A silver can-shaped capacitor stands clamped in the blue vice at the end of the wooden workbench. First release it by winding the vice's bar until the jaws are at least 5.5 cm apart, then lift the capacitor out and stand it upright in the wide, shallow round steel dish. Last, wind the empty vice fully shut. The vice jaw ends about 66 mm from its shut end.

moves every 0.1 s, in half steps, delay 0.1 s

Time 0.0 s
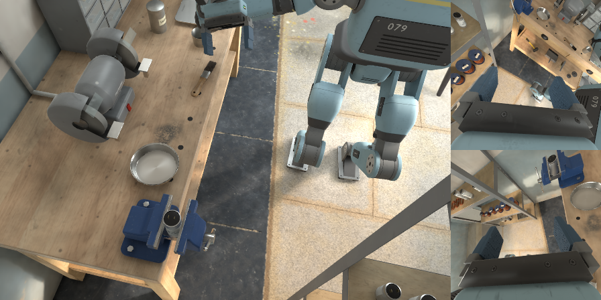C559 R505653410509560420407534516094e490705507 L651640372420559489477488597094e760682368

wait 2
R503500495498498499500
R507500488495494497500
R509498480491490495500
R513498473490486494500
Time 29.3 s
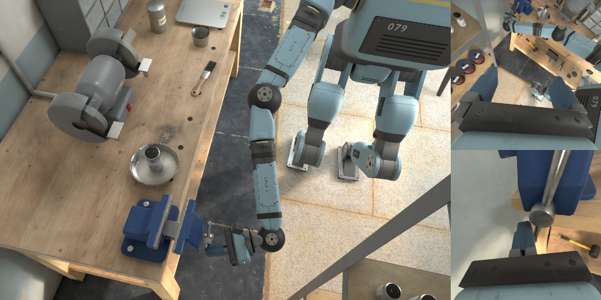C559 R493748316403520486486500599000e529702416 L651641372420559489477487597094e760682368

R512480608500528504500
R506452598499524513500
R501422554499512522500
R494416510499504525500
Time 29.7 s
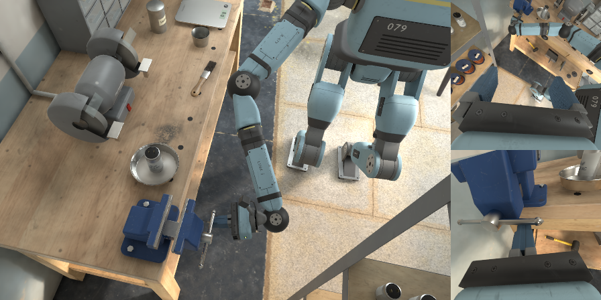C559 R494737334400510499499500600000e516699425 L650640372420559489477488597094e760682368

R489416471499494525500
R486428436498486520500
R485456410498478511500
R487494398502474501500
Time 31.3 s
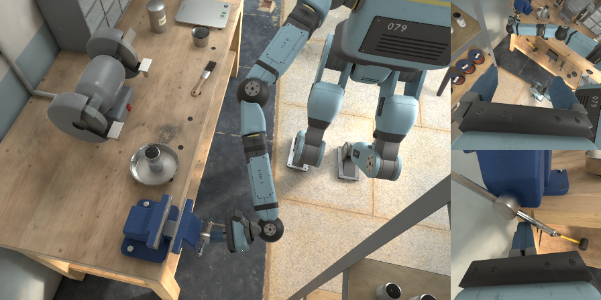C559 R492749323403521491491500600000e525703419 L651640372420559489477488597094e760682368

hold
R500502500
R501504498
hold
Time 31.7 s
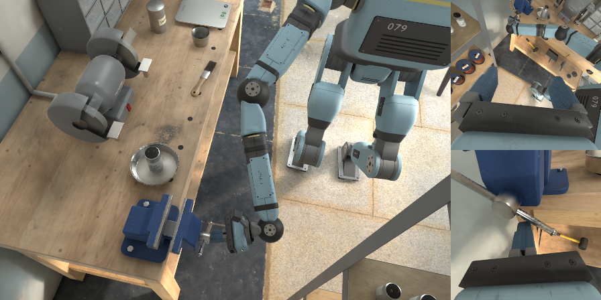C559 R492750322403521491491500600000e526703419 L651640372420559489477488597094e760682368

hold
hold
R506478542499510506500
R509452577499518513500
R503428571501518519500
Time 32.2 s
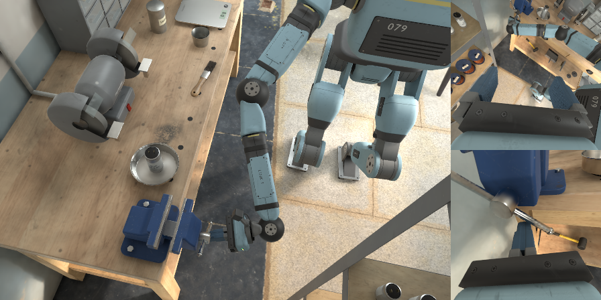C559 R493747327402518495495500600000e520702423 L651641371420560489477487597094e760682368

R497410537500508523500e464460514
R491408492499500525500
R486416453498490524500
R485440422497482517500
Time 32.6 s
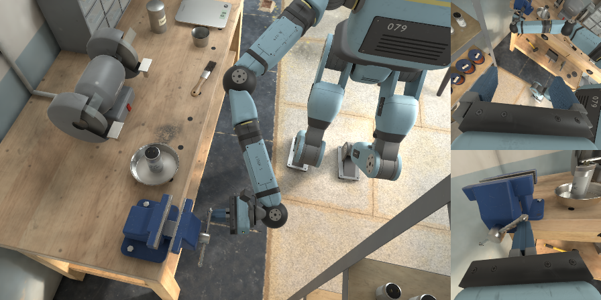C559 R492730331400502498498499600000e516694423 L650640372420559489477488597094e760682368

R485466401498476508500
R488504396501474498500
R490536397501474491500
R500568419503480483500
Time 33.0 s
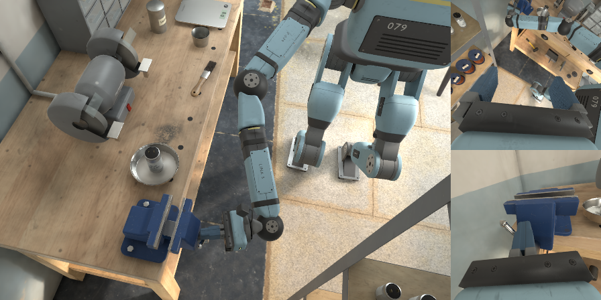C559 R488726312402499482482500598000e530695412 L651640373420559489477488597094e760682368

R502590464504488477500
R506592510504500477500
R510590547504510477500
R515570578504518481500e445520544
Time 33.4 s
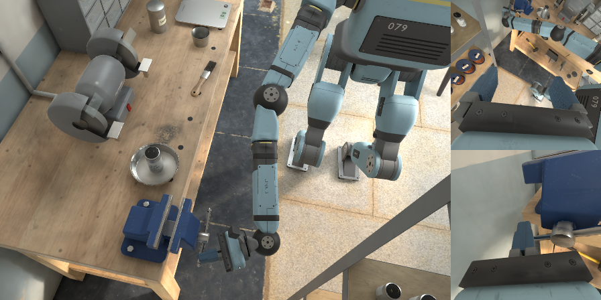C559 R488742308403514479478500598000e535702412 L651640372420559489477488597094e760682368

R514538600502524489500e426510557
R512500608501526498500e426502561
R510470607500526507500e434492554
R502436580499518518500
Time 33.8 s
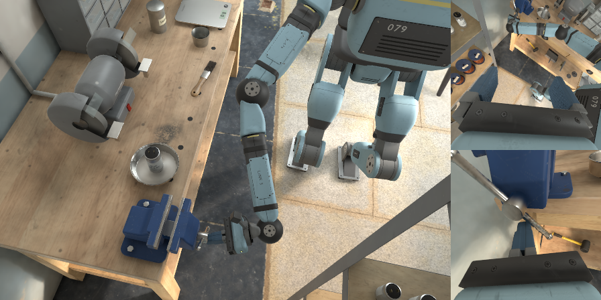C559 R491747327402518495494499600000e519701424 L651641371420559489477487597094e760682368

R498416540499512525500
R491412495499502525500
R487416458499492522500
R485436427497482517500
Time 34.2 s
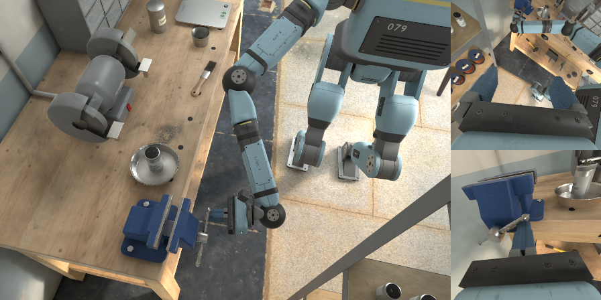C559 R490730331400502498498499600000e516695424 L650641372420560489477487597094e760682368

R484466403498476508500
R486506395500474500500
R490536397501474491500
R499566421503480483500
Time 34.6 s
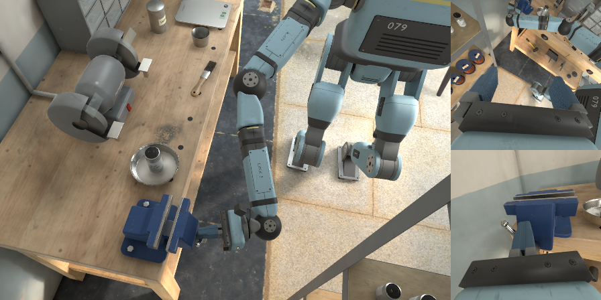C559 R486725312402498482482500598000e529695413 L651640373420559489477488597094e760682368

R503590463506488478500
R506596506505498475500
R510594543504510477500e485528522
R516574576504518481500e446520545
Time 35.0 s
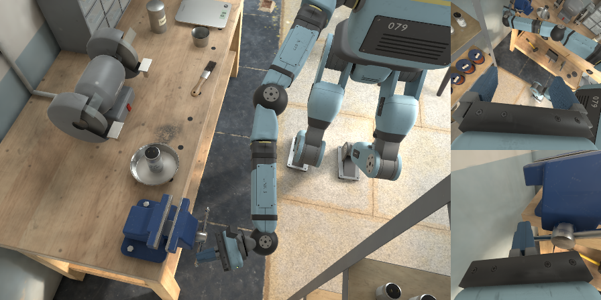C559 R486741307403513478478500598000e535701411 L651640372420559489477488597094e760682368

R517544600503524488500e426514564
R512502608499526497500e426502561
R510474607500526507500
R501442586500520516500
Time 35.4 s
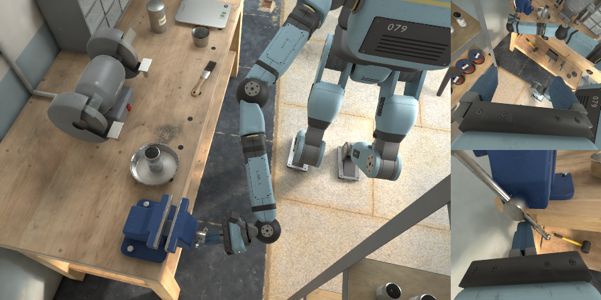C559 R490747327402518494494499600000e519701424 L651641371420559489477487597094e760682368

R498418543499512522500
R493414500499502525500
R489416463499492525500
R485434427499482518500
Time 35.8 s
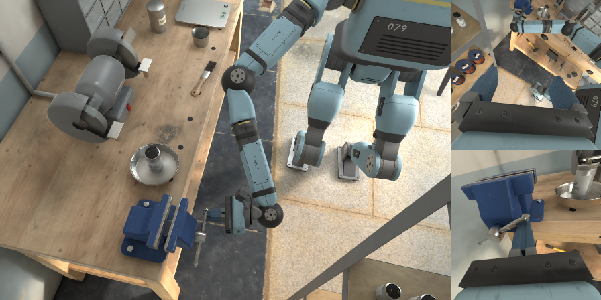C559 R489730332400502498498499600000e515695424 L650641372420560489477487597094e760682368

R484464403498476508500
R488504396500474500500
R490534397501474491500
R499564414501478482500
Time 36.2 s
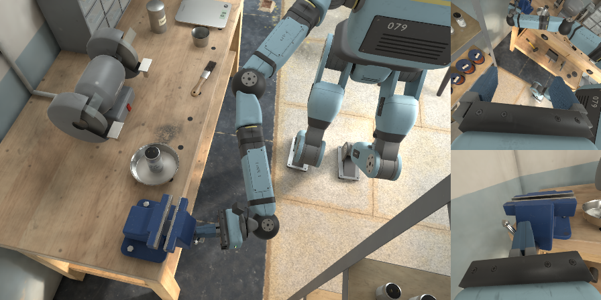C559 R485725313402498482482500598000e528695413 L651640373420559489477488597094e760682368

R501590459504488477500
R507596504505498475500
R511596541505508475500e485528522
R515576573504516481500e446520545
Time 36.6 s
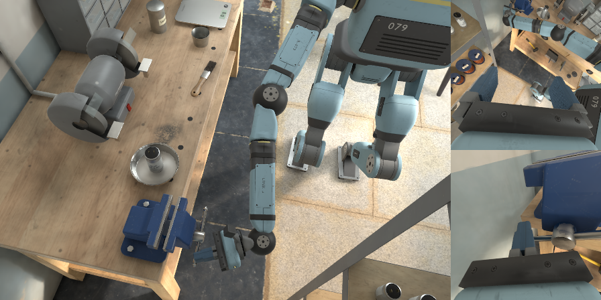C559 R485741308403513478478500598000e535701412 L651640372420559489477488597094e760682368

R514550591503520488500
R508526567501516491500
hold
hold
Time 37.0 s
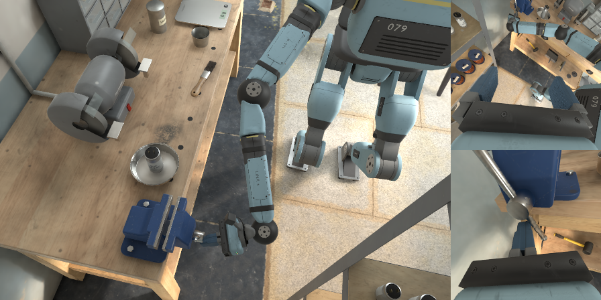C559 R488750322403521489489500599000e525703419 L651640372420559489477488597094e760682368

hold
R506482542500510504500
R510460582500520512500
R504436581499520518500
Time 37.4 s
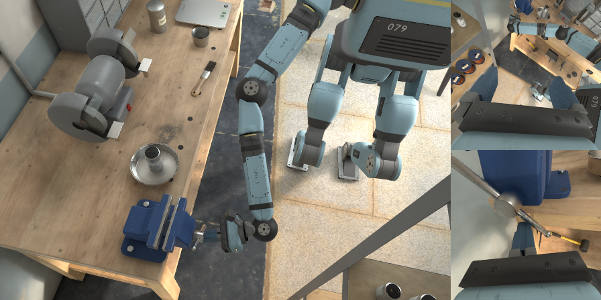C559 R488747327402519494494500600000e519702424 L650641371420560489477487597094e760682368

R500414548499510522500
R492410502499502525500
R487414462499492525500e501458478
R485434429499484518500
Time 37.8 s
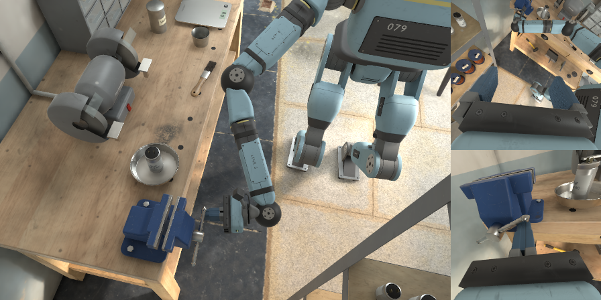C559 R488731333400503498498500600000e514695425 L650641372420560489477487597094e760682368

R485458406498478511500
R488498396500474500500
R488530396501472491500
R498560411502478485500
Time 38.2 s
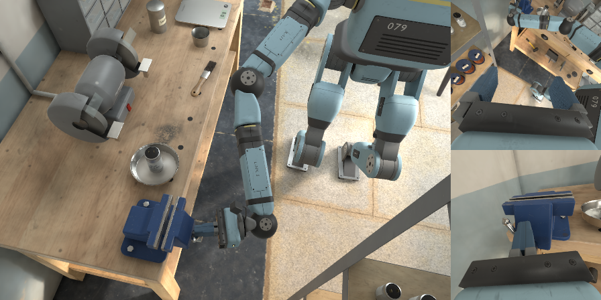C559 R483725314402498483483500598000e527694414 L651640373420559489477488597094e760682368

R501588454505488480500
R507594500504496477500
R510594538504508477500
R514578572503516479500
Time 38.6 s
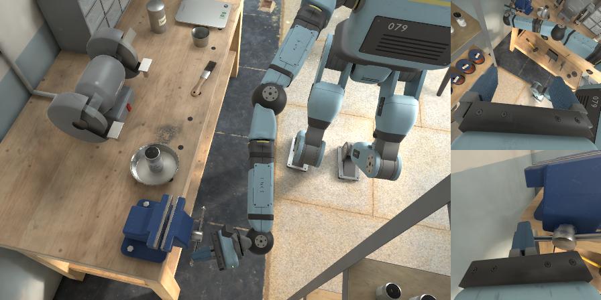C559 R483741308403512478478500597000e534701412 L651640372420559489477488597094e760682368

R516550597504522486500e427514559
R512510608502526497500e423498562
R512478608500526507500
R503448594498522515500
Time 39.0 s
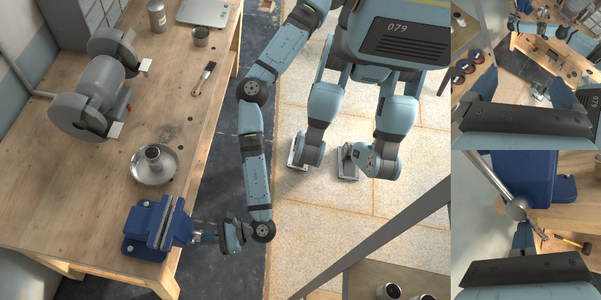C559 R487747327402519494493499600000e518701424 L651641371420559489477487597094e760682368

R500420548497514521500
R493412508499504525500
R490414469500494523500
R485430434499484518500
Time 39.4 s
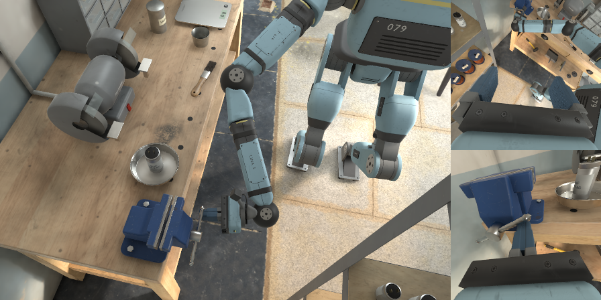C559 R486731333400503498498500600000e513695426 L650641372420560489477487597094e760682368

R484458408498478511500
R486498395499474502500
R490530397501474494500
R498560411502478485500
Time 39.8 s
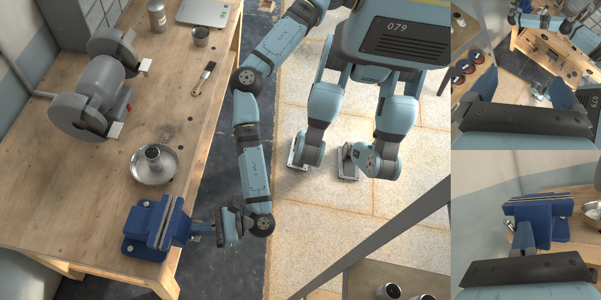C559 R482725315401498483483500599000e526694415 L651640373420559489477488597094e760682368

R500586452503486479500
R506596494505496475500
R509598533505506475500e498528515
R517582567503514479500e450520543
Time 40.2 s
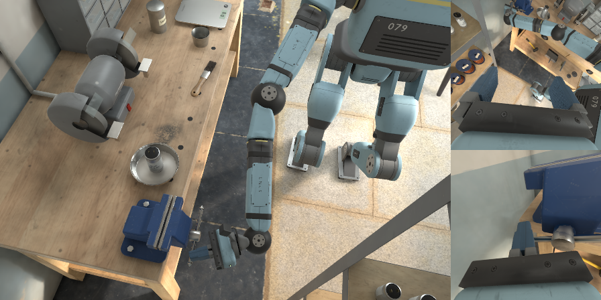C559 R482740308403512478478500598000e534700411 L651640372420559489477488597094e760682368

R516556592502520485500
R511520597501524494500
R507494587502524501500
R503482571500520504500
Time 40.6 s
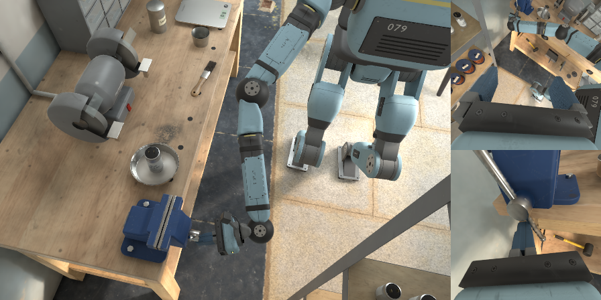C559 R485748325402519493492499600000e520702423 L651641371420559489477487597094e760682368

R501472538499512506500
R499480522500508507500
R499486513500504504500
R500490507499502502500
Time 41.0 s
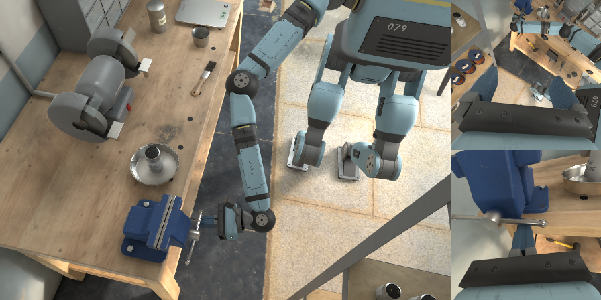C559 R485743333401515500500500600000e516701426 L651640372420559489477487597094e760682368

hold
hold
hold
R534498497
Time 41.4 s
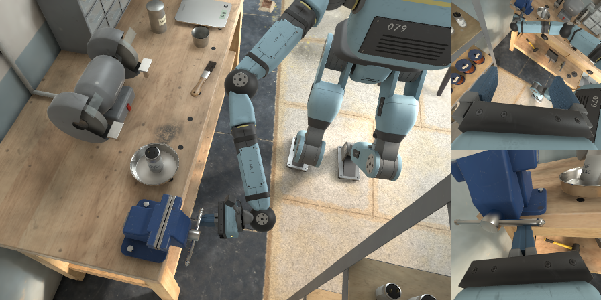C559 R485742333401515500500500600000e516700426 L651640372420559489477487597094e760682368

R567498492500500500540
R578484497500494496540
R568466507501488491540
R560452516502486489540e466474522
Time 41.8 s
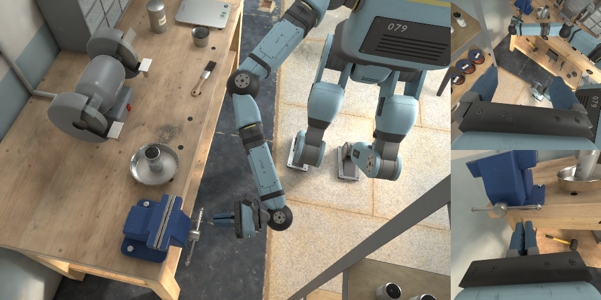C559 R500738333402518496496500600025e516700426 L651641372420559489477487597094e760682368

R552452518501486491540e468472519
R532470512501492494540
R510492503501498498530
hold
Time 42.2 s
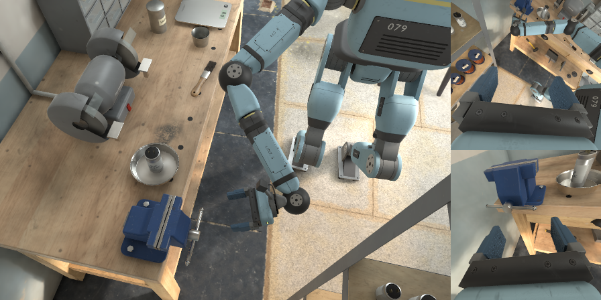C559 R508731336403522489489500599094e512696428 L651640372420559489477488597094e760682368

hold
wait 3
R498500499
hold
R500498500
